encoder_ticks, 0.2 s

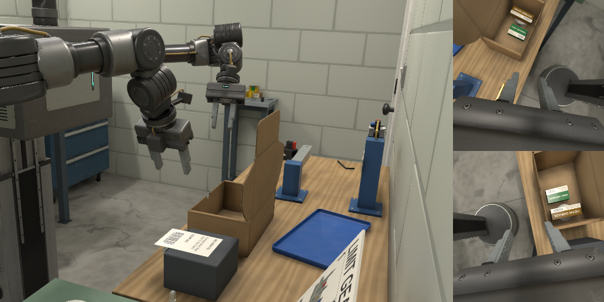R joints 94 36 -84 111 -71 12 -101, 497 -124 181, 0 44 -90, 100 0 -1, 60. L joints 93 47 -76 116 -71 12 -93, 500 172 220, 11 -52 -84, -98 -21 0, 36. Torso joints 748. Base. Camera 922 -947 482, -33 90 -27, 94 35 4
3119,2461,1087,3310,1242,2189,896,60,3102,2586,1181,3373,1244,2190,986,36,748,0,0,2048

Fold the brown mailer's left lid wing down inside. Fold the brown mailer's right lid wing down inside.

3175,2449,1031,3170,1253,2268,788,49,3159,2505,1106,3208,1246,2246,867,36,748,0,0,2048
